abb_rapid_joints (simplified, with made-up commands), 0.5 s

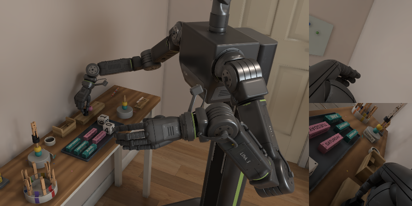R joints 11 49 -10 74 82 -61 -60, 484 -411 53, 0 0 -100, 72 70 0, 8, tips 12 24 104, 13 53 106, 5 37 63, -8 34 56, -18 33 50. L joints -5 45 42 130 75 -61 62, 451 348 450, 54 -76 -37, -84 -51 -17, 81, tips 13 10 103, 18 -89 104, 3 -89 105, -11 -90 102, -24 -88 86. Torso joints 799. Base. Camera 614 921 853, -30 -81 -49, -95 32 5
T_ROB_R: MoveAbsJ [11.2,48.8,-10.1,74.0,81.7,-61.3,-59.7], v10, fine, tool0;
T_ROB_R: g_MoveTo 8.1;
T_ROB_R: Set_thumb [12.4,24.4,104.5];
T_ROB_R: Set_index [13.0,53.5,105.5];
T_ROB_R: Set_middle [5.2,36.7,62.5];
T_ROB_R: Set_ring [-8.5,33.8,55.6];
T_ROB_R: Set_little [-18.0,33.1,50.5];
T_ROB_L: MoveAbsJ [-5.0,44.8,41.7,130.4,74.5,-61.4,61.8], v10, fine, tool0;
T_ROB_L: g_MoveTo 80.6;
T_ROB_L: Set_thumb [12.6,10.3,103.3];
T_ROB_L: Set_index [17.8,-89.0,104.3];
T_ROB_L: Set_middle [3.3,-89.5,105.3];
T_ROB_L: Set_ring [-10.6,-90.1,102.1];
T_ROB_L: Set_little [-23.6,-87.9,85.8];
Set_torso [799.4];
Set_base [0.0,0.0,0.0];

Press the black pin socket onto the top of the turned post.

T_ROB_R: g_MoveTo 0.0;
T_ROB_R: Set_thumb [12.7,29.8,104.3];
T_ROB_R: Set_index [13.2,48.9,105.4];
T_ROB_R: Set_middle [5.2,35.6,62.4];
T_ROB_R: Set_ring [-7.5,33.8,55.6];
T_ROB_R: Set_little [-17.1,33.1,50.3];
